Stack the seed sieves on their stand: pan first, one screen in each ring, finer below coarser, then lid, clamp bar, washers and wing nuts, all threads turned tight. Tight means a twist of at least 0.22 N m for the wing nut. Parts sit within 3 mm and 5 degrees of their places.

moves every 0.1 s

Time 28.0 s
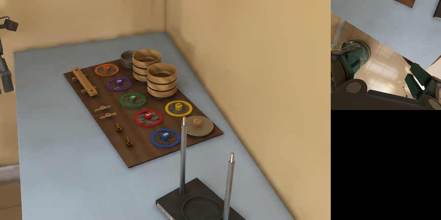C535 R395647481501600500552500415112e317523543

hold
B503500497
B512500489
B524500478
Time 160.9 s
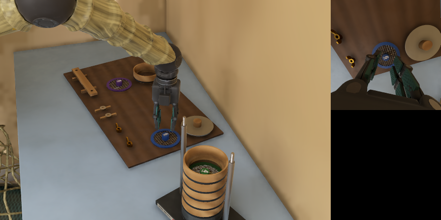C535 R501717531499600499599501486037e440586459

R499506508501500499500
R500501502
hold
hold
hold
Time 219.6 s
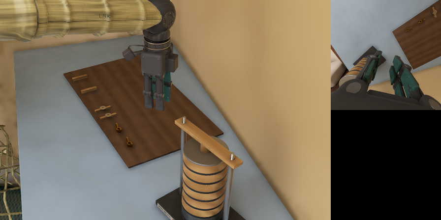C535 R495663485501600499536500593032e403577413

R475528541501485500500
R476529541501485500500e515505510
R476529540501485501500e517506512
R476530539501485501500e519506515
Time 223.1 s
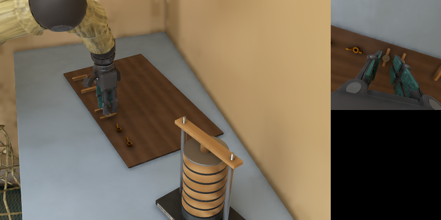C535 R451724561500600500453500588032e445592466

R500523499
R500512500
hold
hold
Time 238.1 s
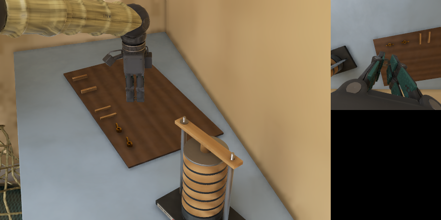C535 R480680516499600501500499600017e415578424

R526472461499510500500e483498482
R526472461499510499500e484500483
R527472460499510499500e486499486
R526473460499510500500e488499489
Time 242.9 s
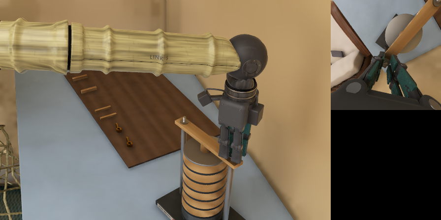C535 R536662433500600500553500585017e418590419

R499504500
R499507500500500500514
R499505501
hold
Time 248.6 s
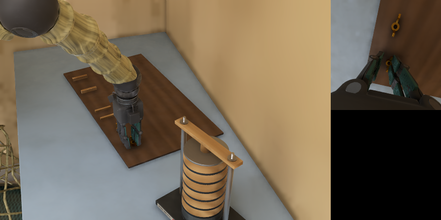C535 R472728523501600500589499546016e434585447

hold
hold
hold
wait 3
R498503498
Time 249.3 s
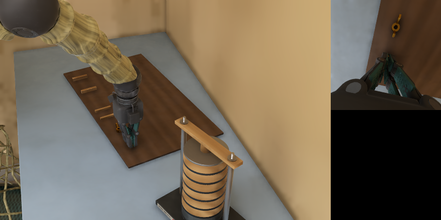C535 R472728523501600500589499546003e434585447

R498500498500500501524
R498499499
hold
hold
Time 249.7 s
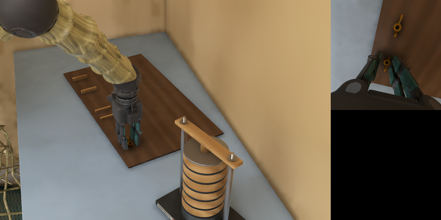C535 R471728522500600500589500546030e434585446

hold
hold
R500501500e501504497
R501503500
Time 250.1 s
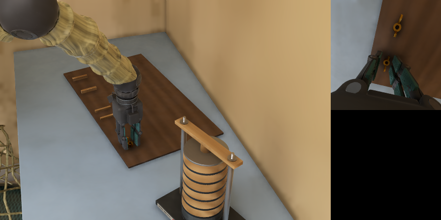C535 R472728522500600500589500546030e434586446

R502505500
R502504500
hold
hold
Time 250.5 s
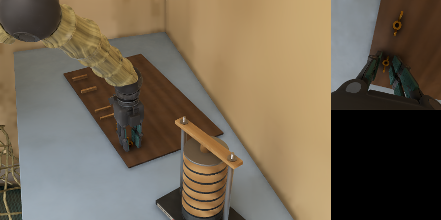C535 R472730522500600500589500546030e435587446

R499500500500500500470
hold
hold
hold
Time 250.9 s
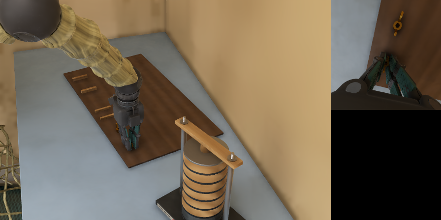C535 R472730522500600500589500546012e435587446

hold
hold
R500492500
R501482499
R505468495
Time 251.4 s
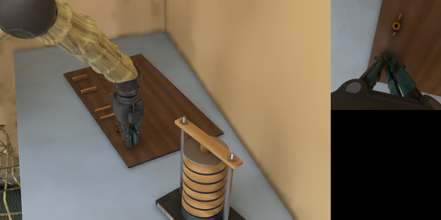C535 R472725521500600500589500546012e433585445

R510459488e480484479
R515455482e477486474
R518457477e476488473
R520458475e477490475
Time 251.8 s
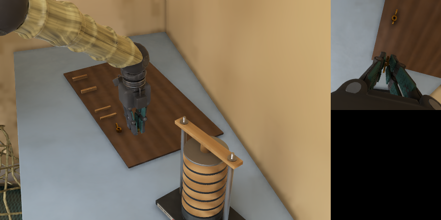C535 R479705513500600501589500546012e423578435

R521458474e478491477
R522458474e480492480
R522459474e481492483
R521460474e483493485
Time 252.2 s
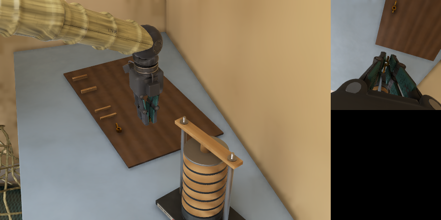C535 R488687501499600501589500546012e414575426

R521459474e484493487
R522459474e485494489
R522459474e487495491
R522460473
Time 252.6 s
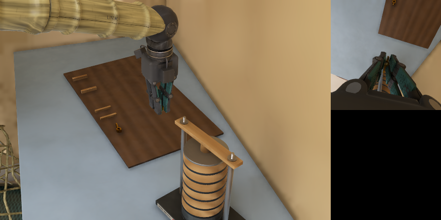C535 R497669489499600501589500546012e407573420

R522462471
R521470471
R520478472
R516488477
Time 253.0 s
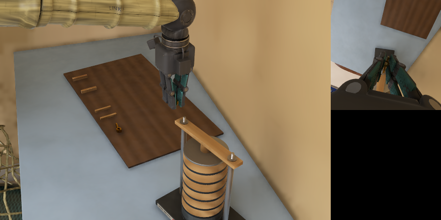C535 R506657476499600501589501546012e404572419

R511494484500500499500e499505495
R505498492
hold
hold
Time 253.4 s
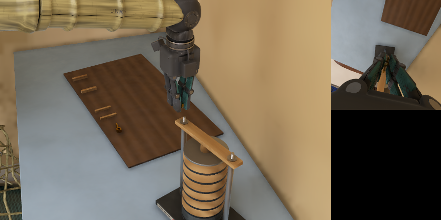C535 R508656472500600501589500546012e404573417

hold
hold
hold
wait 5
R505502493
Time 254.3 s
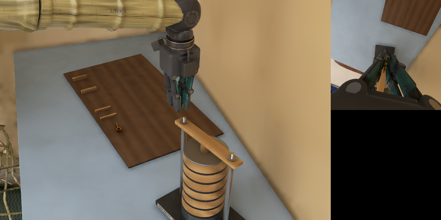C535 R508656473500600501589500546012e404573417

R509504486499500500500
R508506486
R506505491
R503504497
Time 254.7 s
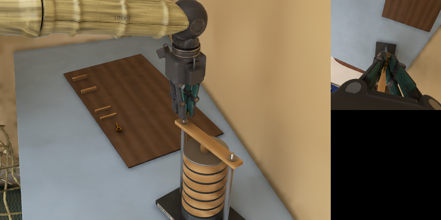C535 R511658467500600500589500546012e405575417

R500504500
R499505501
R499505501
R500503501
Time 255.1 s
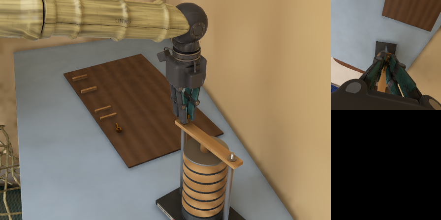C535 R511661467500600500589500546012e405575417

hold
hold
hold
hold
R500503500
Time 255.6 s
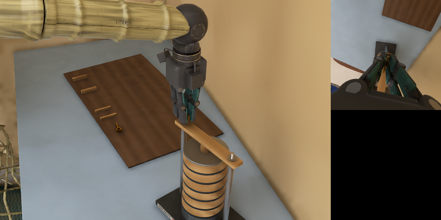C535 R511661467500600500589500546012e406575417

R499505500500502500500
R499504501500512500500e500501499
R499501500500524500500
R499501500500537500500
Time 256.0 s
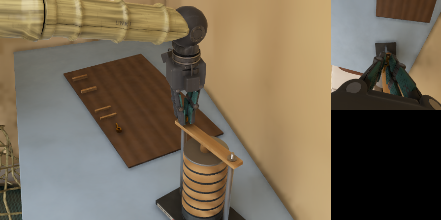C535 R511662467500600500597500523012e406575417

R499501501500548501500
R499501501500553501500e500484514
R499501501499555501500
R499501500499556501500e501482518
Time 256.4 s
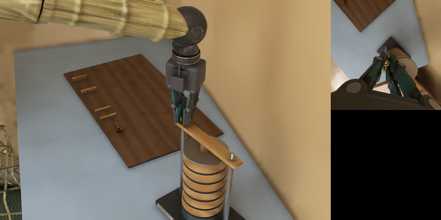C535 R511662467501600500585500447012e405567423

R499501500499556501510
R499501500500554501508
R500500500500552501500e501481522
R500499501499550501500
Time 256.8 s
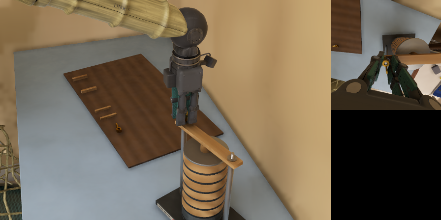C535 R511663467500600501520501402020e406559432

R500499501499550501500e501481524
R500499501499551500500
R500500500499551500500
R499499500499550500500e501483529
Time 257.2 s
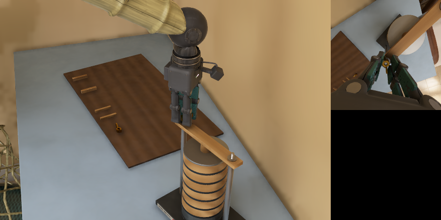C535 R511663467500600500447500415020e407551444

R500499500500550500500
R500500500500550500500
R500500500499550501500e504486535
R499500501499550501500
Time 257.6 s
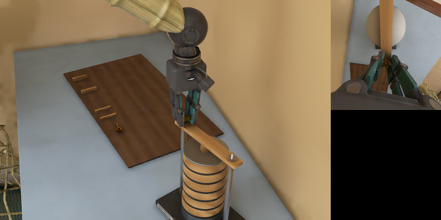C535 R511663467500600500403500475020e408544458

R499500500500550500500
R499500500500551500500e504491537
R499499500499551501500
R500499500499550501500e505495539
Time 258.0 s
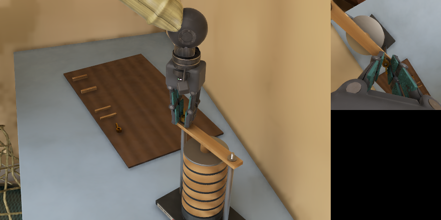C535 R511663467500600500413500549020e410540474

R500499501499550500500
R500500500499550500500e506499538
R500500500499548500500
R500500499499531500500
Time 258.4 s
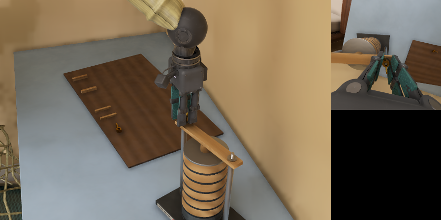C535 R511663467500600500460500592020e413540491

hold
R500500499500502500500
hold
hold
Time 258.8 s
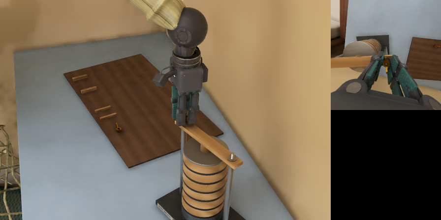C535 R511663467500600500470500595020e414540493

hold
R499500500500488500528
R499500500500475500500
R500499500500462500500e495499469
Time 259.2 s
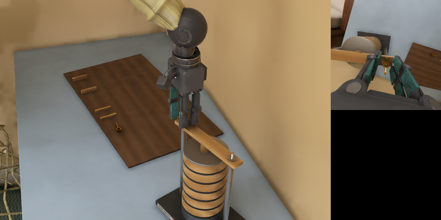C535 R511663467500600500447500585045e413540490

R500499501500452500500
R500499501501448500500
R500500501501447500500e494505457
R500500500501447499500
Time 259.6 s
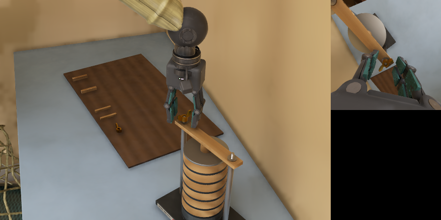C535 R511663467500600500403500522048e410541472

R499500500501447500500
R499499501500447500500e495512460
R500499501500447499500
R500499501501447500500
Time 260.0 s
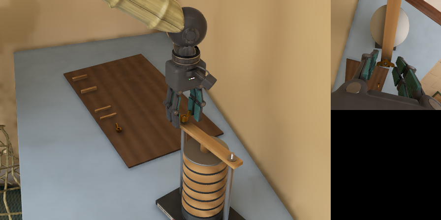C535 R511662467500600500416500445048e407545455

R500499501501447500500e498517464
R500500501501447500500
R500500500500447500500e498519467
R500500500500448499500
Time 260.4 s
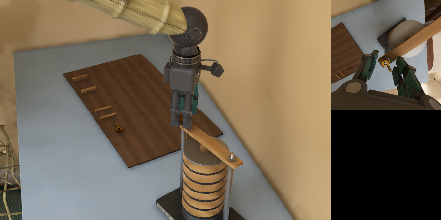C535 R511662467500600500481500402048e406553440

R500500501501448500500
R499500501501447500500e500521474
R500500501500447500500
R499499500500447499500e499521477
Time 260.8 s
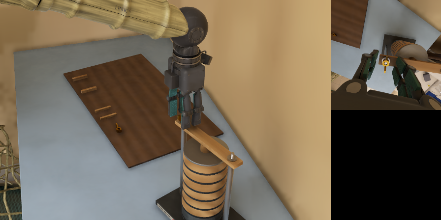C535 R511663467500600500557500418048e406561430

R500499501501447499500
R500499501501447500500
R500500501500447500500e501519484
R500500501500447500500
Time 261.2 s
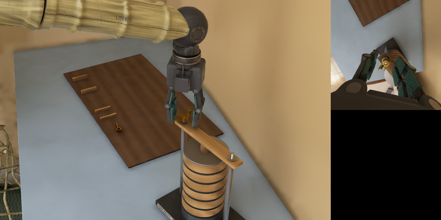C535 R511663467500600500599500484048e406570421

R499500500500447500500
R499500500501447499500e500517486
R500499501501447499500
R500500501500447500500e501517489
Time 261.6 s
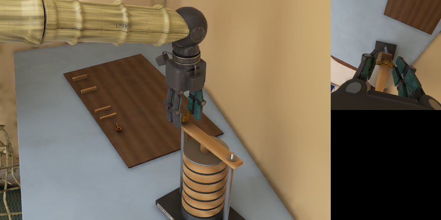C535 R511662467500600500580500560048e406577416

R500499501500447500500
R499500501500447500500
R500499501501450499500e501513492
R499500501500469500500
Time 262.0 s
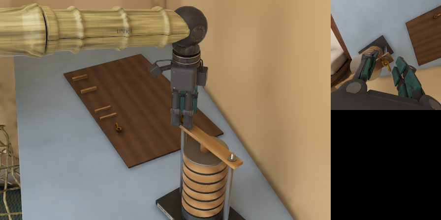C535 R511663467500600500518500598048e406583412

R500500500500489500500
hold
R499499501500501500472
hold
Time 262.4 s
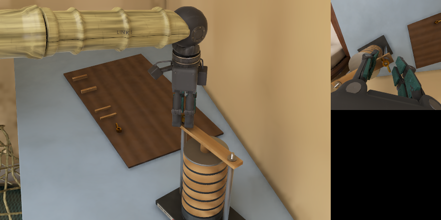C535 R511663467500600500515500599040e406584412

hold
hold
hold
hold
R500500500500522500500
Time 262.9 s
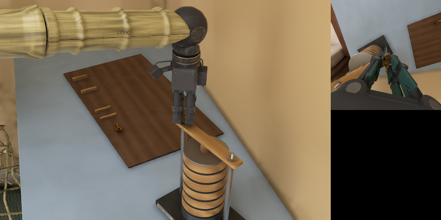C535 R511663467500600500515500599020e406584412

R500500500500544500500e499490505
R500499501499552500500
R500499501499552500500e499487508
R499499501500552500500
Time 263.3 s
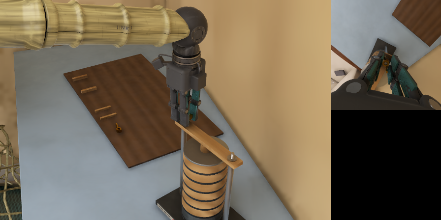C535 R511663467500600500576500565021e406579415

R499499500500553500500
R499499500500553501500e499484512
R500499501499554501500e500485512
R500500501499555501500
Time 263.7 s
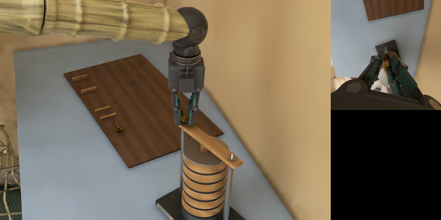C535 R511663467500600500600500491021e406572420

R499499501500555500500
R499499501500555500500e498481516
R500499501499555500500
R500500500499555501500e501481521
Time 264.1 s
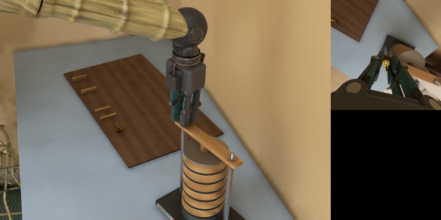C535 R511663467500600500560500420021e406563427

R500499501499555501500
R499499500499555500500e500480524
R499499500499555500500
R500499500500555500500
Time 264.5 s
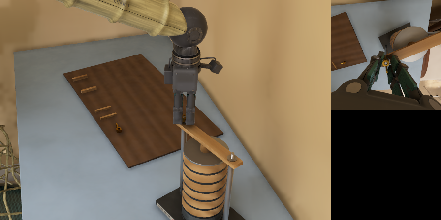C535 R511663467500600500482500402021e406554438

R500500500500555500500e502481531
R500500500499555501500
R499500500499555501500e503483535
R499500501499555500500
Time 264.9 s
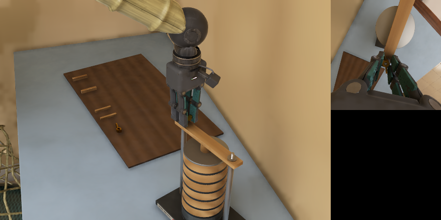C535 R511663467500600500415500447021e407546452

R499500500500555500500
R499499500500555501500e505488539
R500499500499555501500e505491539
R500500500499555500500
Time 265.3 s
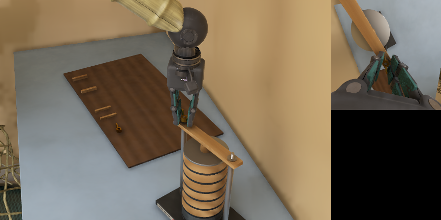C535 R511663467500600500404500527021e410541469

R499500500499555500500
R500500501499555500500e507497542
R500500500499554500500
R500500499500538500500
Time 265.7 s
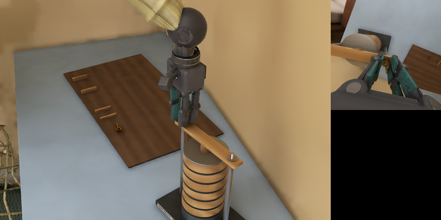C535 R511663467500600500455500589021e412539488

R500499500500516500500
hold
hold
R500500500499489500527
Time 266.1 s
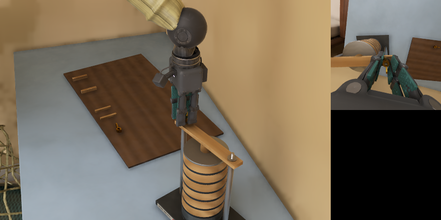C535 R511663467500600500468500595021e413540491

R500500500500476500500
R500500500500462500500e495500468
R500499500500452500500
R500499500501447500500
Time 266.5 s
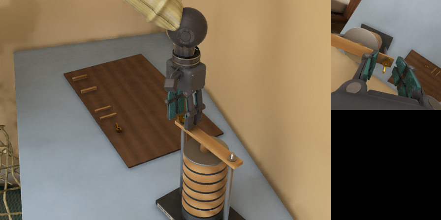C535 R511663467500600500432500573048e411540479

R500500501501447500500e494506457
R499500501500447500500
R499500500500447500500e495510459
R500499501501447500500
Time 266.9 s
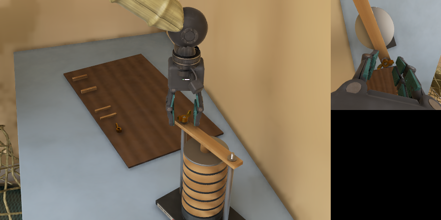C535 R511663467500600499400500491048e409543462

R500499501501447500500
R500500501501447499500e496516463
R500500501501447499500
R499500500500447500500e498519466
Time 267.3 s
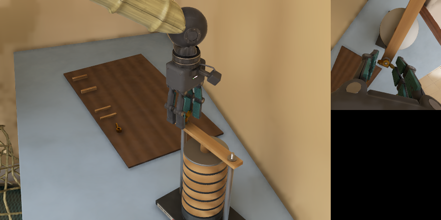C535 R511663467500600500437500422048e406550446

R500499500500447500500
R500499501501447500500
R500500501501447500500e499521473
R499500501500448500500
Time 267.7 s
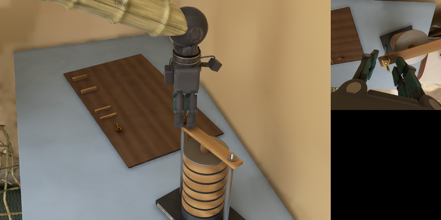C535 R511663467500600500513500401048e406558433

R500500501500448499500e499520476
R500499501501447499500
R499500500501447500500
R500500501500447500500e501520483
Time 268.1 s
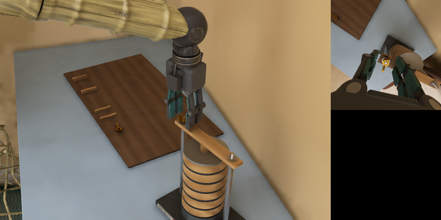C535 R511662467500600500580500440048e405567424

R500500501500447500500
R500499501500447500500
R499499500501447499500e500517486
R499499501501447499500
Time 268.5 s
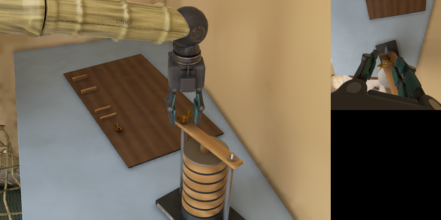C535 R511662467500600500599500516048e406574418

R500500500500447500500e501517488
R500500501500447500500
R500500501500447500500
R499499501500447499500e501514492
